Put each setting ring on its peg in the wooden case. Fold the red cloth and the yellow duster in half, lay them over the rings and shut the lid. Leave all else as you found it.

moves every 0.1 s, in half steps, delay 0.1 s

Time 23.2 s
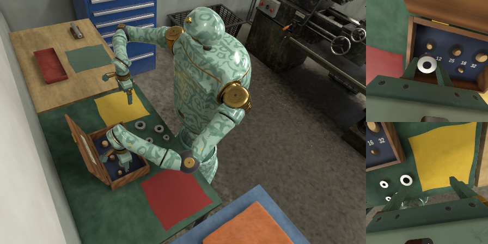C551 R446733478500600500447500585110e437684549 L455750385501600501446500584046e526706367

L479498489
hold
hold
hold
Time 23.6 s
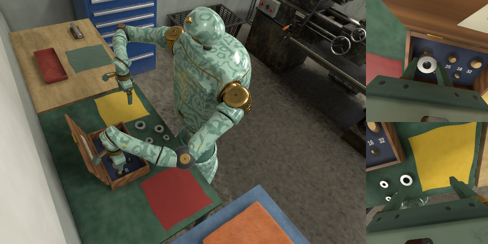C551 R446733478500600500447500585110e437684549 L451750383500600500446500584046e522704370

L503510499
L501524498
L500540500
L502550501
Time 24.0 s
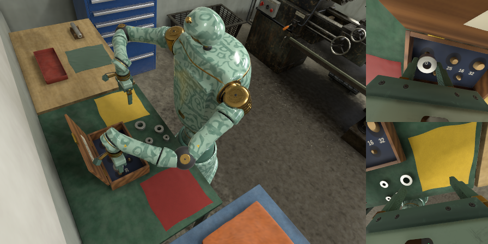C551 R446733478500600500447500585110e437684549 L451755383500600500446500584046e522706372

L503550499
L503542499
L502532501
L502524501
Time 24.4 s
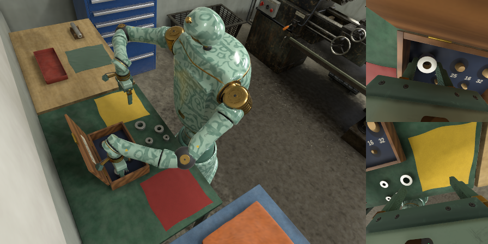C551 R446733478500600500447500585110e437684549 L451765383500600500446500584046e523710374

L501516498
L500508500
L500502500
hold
hold
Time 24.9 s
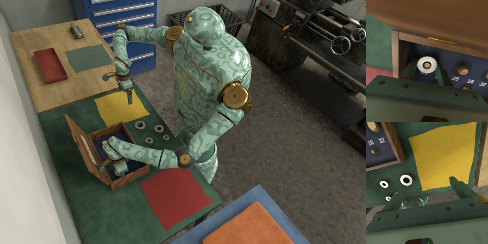C551 R446733478500600500447500585110e437684549 L451767383500600500446500584046e523711375

L501502498500498500510
L501500498500498500509
L500488500
L502470501
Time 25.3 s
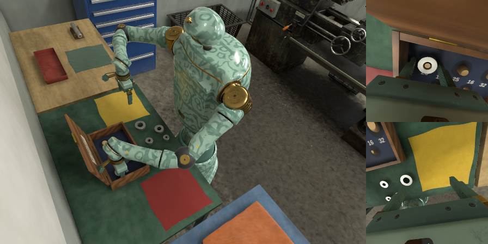C551 R446733478500600500447500585110e437684549 L451767383500600500446500584055e523711375

L508450505499502502500
L518436513500504500500
L533440527500508500500
L546454540501516498500
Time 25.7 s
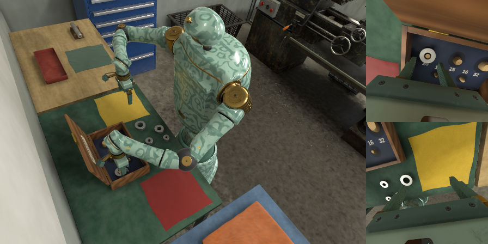C551 R446733478500600500447500585110e437684549 L454756385499600500447500585055e524709371

L556474554501524498500
L559490560501532498500
L562498564501536498500e522516495
L560500566501536498500e517516499
